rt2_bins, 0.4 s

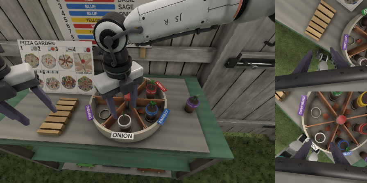R 390 21 186, 0 0 -100, 53 -85 0, 69. L 383 301 199, 0 0 -100, 52 -85 0, 69. Base. Head -5 46. Camera 150 -7 523, 69 -6 -72, -9 -100 0

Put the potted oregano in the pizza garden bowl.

0 143 72 134 133 118 135 118 128 128 128 128 128 128 118 128 128 128 128 128
